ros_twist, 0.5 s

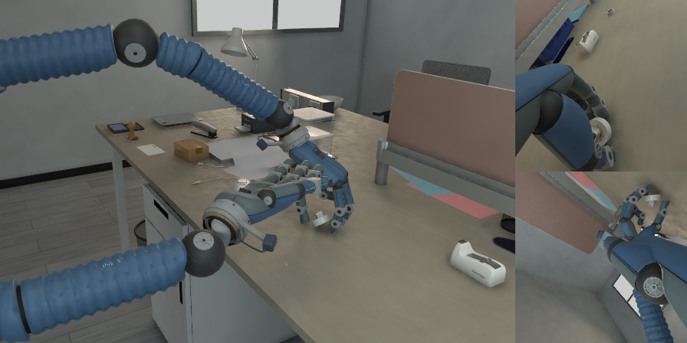R 834 339 353, 17 52 83, 25 80 -55, 45, tips 92 165 119, 46 229 155, 8 245 162, -31 231 155. L 885 601 30, 0 0 -100, -99 16 0, 55, tips 26 -35 198, 42 -115 200, 11 -116 200, -18 -65 107. Camera 968 -557 625, -21 91 -37, 97 23 2

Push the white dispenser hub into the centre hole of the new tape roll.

right_twist: {linear: {x: 0.000, y: 0.000, z: 0.000}, angular: {x: 0.00, y: 0.00, z: 0.00}}
right_gripper: {position: 0.045}
right_thumb: {thumb_x: 0.000, thumb_y: 0.000, thumb_z: 0.000}
right_index: {index_x: 0.000, index_y: 0.000, index_z: 0.000}
right_middle: {middle_x: 0.000, middle_y: 0.000, middle_z: 0.000}
right_ring: {ring_x: 0.000, ring_y: 0.000, ring_z: 0.000}
left_twist: {linear: {x: 0.016, y: -0.003, z: -0.003}, angular: {x: 0.00, y: 0.00, z: 0.00}}
left_gripper: {position: 0.071}
left_thumb: {thumb_x: 0.000, thumb_y: 0.011, thumb_z: 0.002}
left_index: {index_x: 0.000, index_y: -0.010, index_z: 0.000}
left_middle: {middle_x: 0.000, middle_y: -0.010, middle_z: 0.000}
left_ring: {ring_x: 0.000, ring_y: 0.000, ring_z: 0.000}
